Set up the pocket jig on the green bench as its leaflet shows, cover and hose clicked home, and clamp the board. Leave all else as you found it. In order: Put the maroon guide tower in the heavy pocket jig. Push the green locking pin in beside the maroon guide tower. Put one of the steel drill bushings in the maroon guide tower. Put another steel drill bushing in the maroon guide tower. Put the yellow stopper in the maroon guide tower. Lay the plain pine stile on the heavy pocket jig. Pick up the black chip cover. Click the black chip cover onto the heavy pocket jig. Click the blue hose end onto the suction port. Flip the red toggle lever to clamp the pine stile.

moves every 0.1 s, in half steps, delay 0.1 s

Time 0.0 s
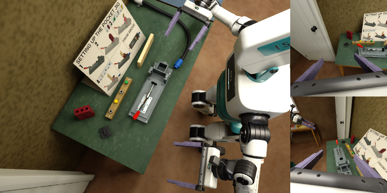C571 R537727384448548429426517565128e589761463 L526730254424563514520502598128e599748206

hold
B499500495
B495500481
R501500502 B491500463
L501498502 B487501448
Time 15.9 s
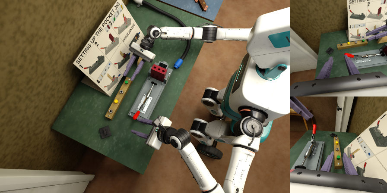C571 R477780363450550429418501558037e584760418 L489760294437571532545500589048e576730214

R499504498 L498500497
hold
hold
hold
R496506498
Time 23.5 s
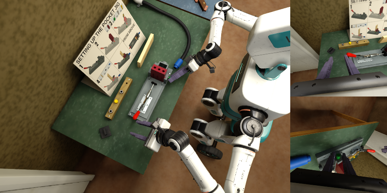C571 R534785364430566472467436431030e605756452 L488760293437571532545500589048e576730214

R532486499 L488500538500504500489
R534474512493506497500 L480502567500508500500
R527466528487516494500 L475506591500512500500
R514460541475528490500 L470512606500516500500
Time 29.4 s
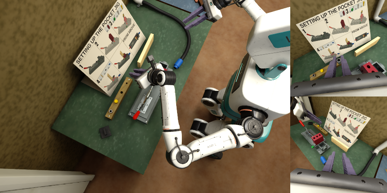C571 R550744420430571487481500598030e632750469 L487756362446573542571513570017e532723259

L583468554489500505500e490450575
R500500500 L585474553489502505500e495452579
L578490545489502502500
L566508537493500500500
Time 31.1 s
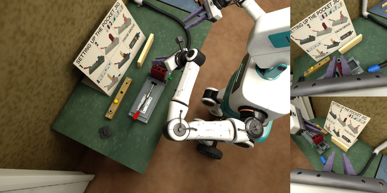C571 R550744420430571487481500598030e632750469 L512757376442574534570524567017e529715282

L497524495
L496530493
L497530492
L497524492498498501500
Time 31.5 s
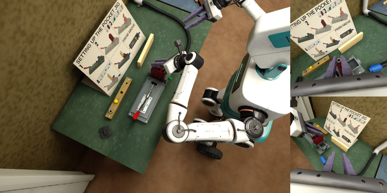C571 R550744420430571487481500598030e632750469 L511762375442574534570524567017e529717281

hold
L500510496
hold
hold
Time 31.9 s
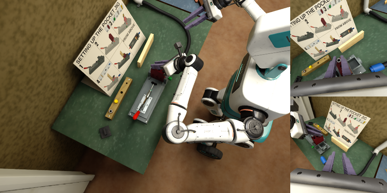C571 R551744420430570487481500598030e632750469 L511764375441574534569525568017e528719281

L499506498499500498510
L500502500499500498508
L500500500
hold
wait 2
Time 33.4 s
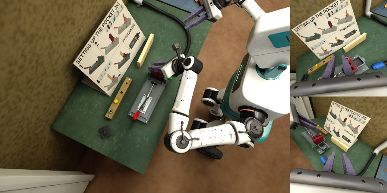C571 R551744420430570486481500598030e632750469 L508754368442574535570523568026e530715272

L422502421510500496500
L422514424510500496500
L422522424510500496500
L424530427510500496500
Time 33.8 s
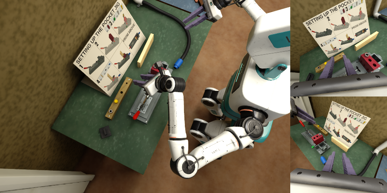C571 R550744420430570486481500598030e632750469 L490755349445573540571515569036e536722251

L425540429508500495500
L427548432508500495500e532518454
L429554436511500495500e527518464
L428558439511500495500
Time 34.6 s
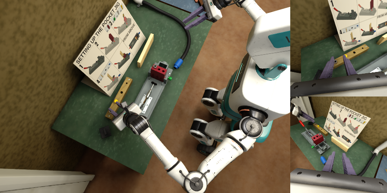C571 R550744420430571487481500598030e632750469 L460777322450571550572501570036e546733235

L480528491
L492514498
hold
hold
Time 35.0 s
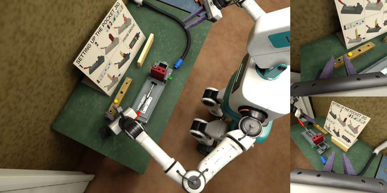C571 R550744420430571487481500598030e632750469 L456782320451571550572500570036e546735236

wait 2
L498506501
L496516505
L493524507
L491526508
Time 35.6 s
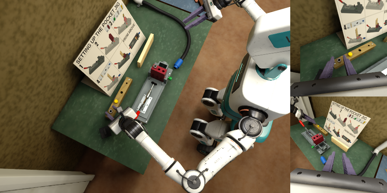C571 R550744420430571487481500598030e632750469 L456784320450571550572500570036e545735237

L494522509
L496516505
L498508501
hold
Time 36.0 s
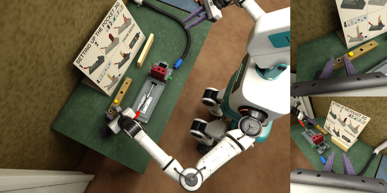C571 R550744420430571487481500598030e632750469 L454788322451571550572500570036e544737238

hold
L500500500500500500463
hold
hold
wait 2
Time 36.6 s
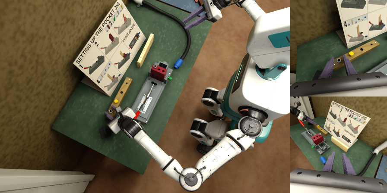C571 R550744420430571487481500598030e632750469 L454789322450571550572500570036e544737238

hold
hold
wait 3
L500484500
L500466500
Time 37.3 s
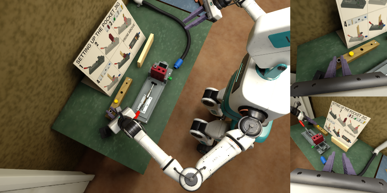C571 R550744420430571487481500598030e632750469 L454789322451571550572500570017e544737238

L503452501
L506442506
L523434518
L544428532497500502500
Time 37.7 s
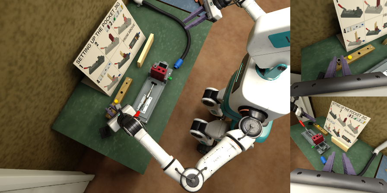C571 R550744420430571487481500598030e632750469 L455777323450571550571500570017e544734238

L560428543493500504500e502470499
L567432550493500504500e495466508
L573438556493500504500e489472516
L576446556490500504500
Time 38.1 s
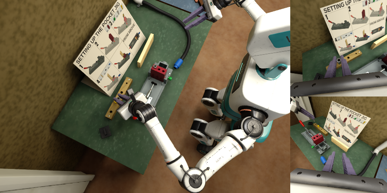C571 R551744420430571487481500598030e632750469 L468762332448571547571506570017e544728238

L579450559490500504500
L582456559490500504500
L583464561492500505500
L584470563490500504500
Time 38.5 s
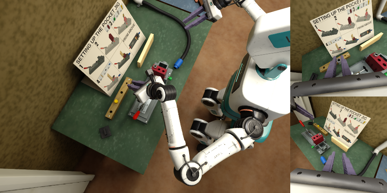C571 R550744420430571487481500598030e632750469 L486752345445573542570513570017e540723245

L587478563490500504500e474456568
L588486565492500503500
L590498564492502503500
L587506563491502501500
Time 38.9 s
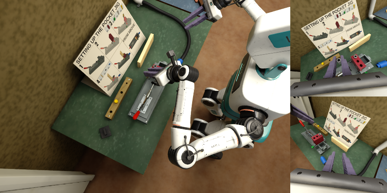C571 R550744420430571487481500598030e632750469 L505748359443573537570520569017e534714259

L579514559492500503500
L569522549
L548526531497500499500
L527526514499502498500
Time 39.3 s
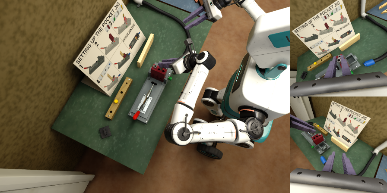C571 R550744420430571487481500598030e632750469 L521751371442574533569524568017e531709278

L510522505
L502516499
L499510498
hold
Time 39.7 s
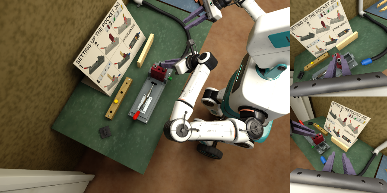C571 R550744420430571487481500598030e632750469 L523755372442574534570524567017e530710282

hold
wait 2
L499504498
L498510497
L498516497
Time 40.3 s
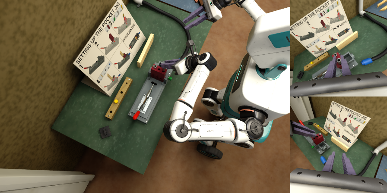C571 R550744420430571487481500598030e632750469 L523756371442575533570524567017e530711281

L498518497e500504496
L499524494e500508496
L497530492e499512494
L495530492
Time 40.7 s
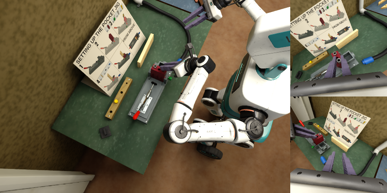C571 R550744420430571487481500598030e632750469 L523761370442574533570524567017e530713280

L496522493
L500512496497498499500
L501508497497498499500
hold
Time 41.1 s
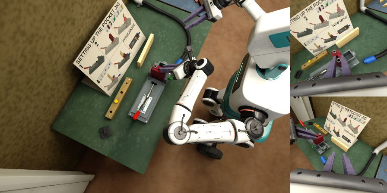C571 R551744420430570487481500598030e632750469 L522764369442574533570524567017e529715279

hold
L500504500499500498510
L500502500499500498508
L500500500
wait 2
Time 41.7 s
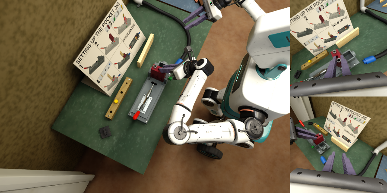C571 R550744420430571487481500598030e632750469 L522764369442574533570524568018e529715279

hold
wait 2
L507486500
L512470497
L510452489
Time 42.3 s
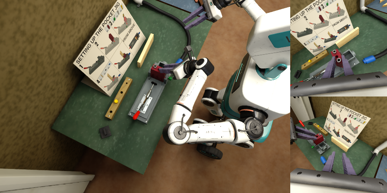C571 R550744420430571487481500598030e632750469 L523763369442575533570524568025e529714279

L499442479502498499511
L469456463503494498500
L439480448506490499500
L422502443508486497500
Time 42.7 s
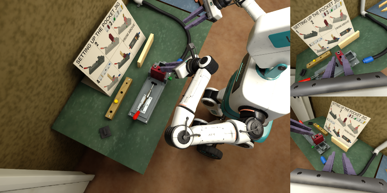C571 R551744420430570486481500598030e632750469 L521752365442574533568523569025e531710274

L414516443511486498500e517532421
L411526445511486498500e520532426
L410530448511486498500
L412536449511484498500
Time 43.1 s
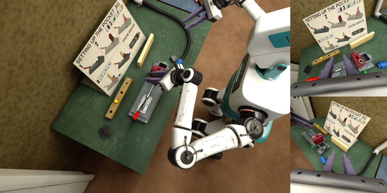C571 R550744420430570486481500598030e632750469 L503755352440573532561516577036e534717257

R500500500 L413540451511484498500
L415544454511486498500
L416548456511486498500
L416554460511484498500
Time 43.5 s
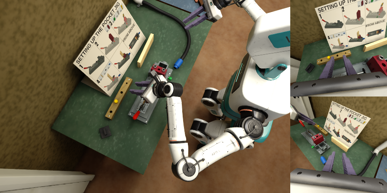C571 R550744420430570487481500598030e632750469 L484764342438572531553509585036e538725247

L421556465511486498500
L435556475509490499500
L450550484504494500500e497516502
L468538494503496501500e495506508
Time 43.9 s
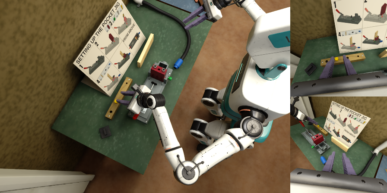C571 R550744420430571487481500598030e632750469 L467776334437571530544501590036e539731244

L484526501
L494512501
L498504501
hold
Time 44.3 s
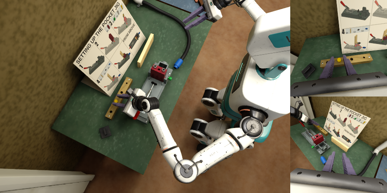C571 R550744420430571487481500598030e632750469 L463782333436571530543500590036e539732245

hold
hold
L497506502
L493516504
L492524505
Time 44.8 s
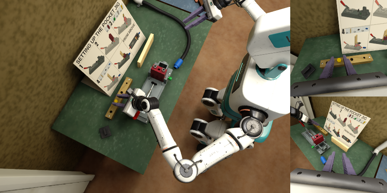C571 R551744420430571487481500598030e632750469 L462783334436570530543500590036e538733246

L490526504
L492520503
L495516503
hold
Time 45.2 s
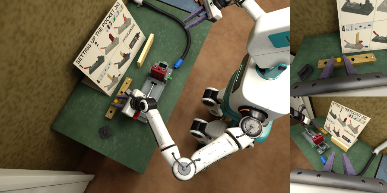C571 R550744420430571487481500598030e632750469 L460788335436571530543500590036e538735247

hold
hold
L500500500500500500463
hold
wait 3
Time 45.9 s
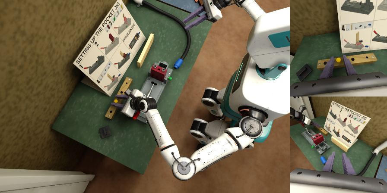C571 R550744420430571487481500598030e632750469 L460789335436571530543500590036e537735248

hold
hold
hold
hold
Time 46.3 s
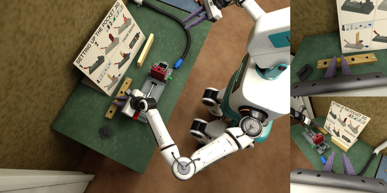C571 R550744420430571487481500598030e632750469 L460789335436570530542500591017e537735248

hold
L500484500
L500466500
L500450500
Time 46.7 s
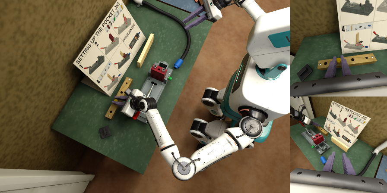C571 R550744420430571487481500598030e632750469 L460786335436570530543500590017e537735248

L504442502
L517430513497504499500
L532420525496506500500
L552422538492510503500e493460516
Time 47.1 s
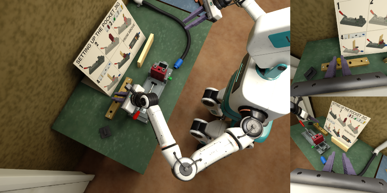C571 R550744420430571487481500598030e632750469 L463773337436571531544501590017e537731248

L566430548489514502500
L574440555488514503500
L578448557488514503500
L582454559489516502500
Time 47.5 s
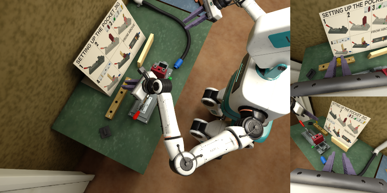C571 R550744420430571487481500598030e632750469 L477758347438572531553509585017e535723253

L585460560489516502500
L586466562489516502500
L589472562488516503500e490460563
L591480563488516503500e493458568
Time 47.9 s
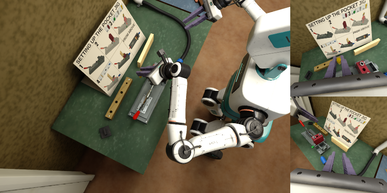C571 R550744420430571487481500598030e632750469 L496749361440573532562517577017e532716264

L590490561489514502500e495464571
L581506553491512501500
L567522543496510500500
L541532524498506501500
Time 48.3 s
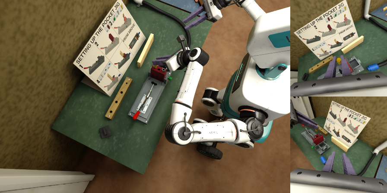C571 R550744420430571487481500598030e632750469 L514749373442574532569524569017e531708279

L516532507
L503526498
L500518496
hold
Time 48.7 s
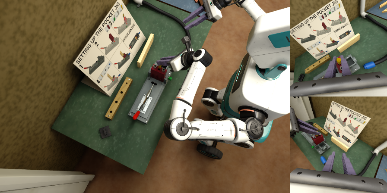C571 R550744420430571487481500598030e632750469 L518755374442574533570524567017e530710283

hold
L500500500
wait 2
L499506498499500498500
L497510495
L495514496502500499500
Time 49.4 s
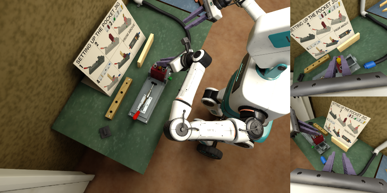C571 R550744420430571487481500598030e632750469 L518756374442575533570524567017e530711282

L497516495
L499522494
L497530492
L496538490
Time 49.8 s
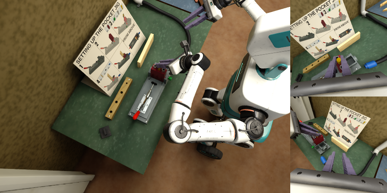C571 R551744420430570487481500598030e632750469 L517759373442574534570523568017e530713280

L495546489495498496500
L495544489
L495538489492498495500
L496528490
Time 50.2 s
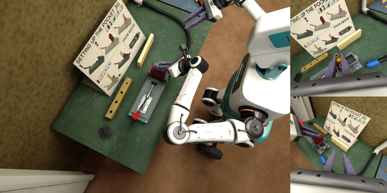C571 R551744420430570487481500598030e632750469 L517764372442574534570524568018e529716279

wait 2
L499520494495500496500
L500512496498500497510
L499506498498500497508
L500502500499500498500e502492503
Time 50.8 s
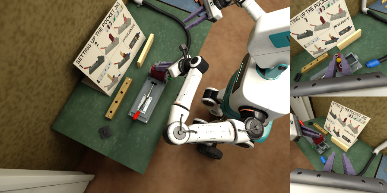C571 R551744420430570487481500598030e632750469 L517764372442574534570524568017e529716279

L500500500
hold
hold
hold
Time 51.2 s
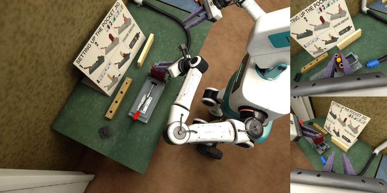C571 R550744420430571487481500598030e632750469 L517764372442575533570524568025e529715279

hold
hold
L506486499
L512470500502498499500
L515448502512492493500
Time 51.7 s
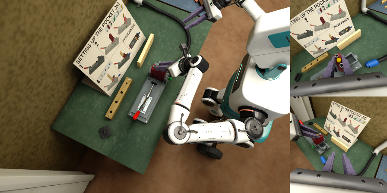C571 R550744420430571487481500598030e632750469 L517762372442575533570523568025e529714279

L514436508524486485522
L498448515535480476500
L480472524539474468500
L470494528541472465500
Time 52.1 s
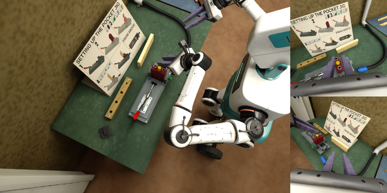C571 R551744420430570487481500598030e632750469 L519751374448575542562500578039e530712277

L469506529540472463500e496536474
L469512526538472459500
L471514525536474459500
L473520524532474456500
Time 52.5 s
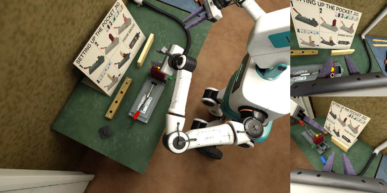C571 R551744420430571487481500598030e632750469 L512752380460574554538460583047e529720273

L473520524531474455500
L474522523527472452500
L476524522523472450500
L478524521519474448500
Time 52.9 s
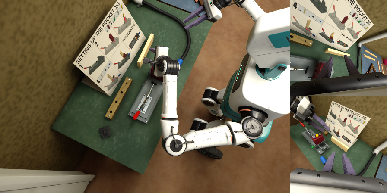C571 R550744420430571487481500598030e632750469 L506756385475573563502436576047e528729271

L479524520516476447500
L479526520514474447500
L481528522511474446500
L482528521506474446500
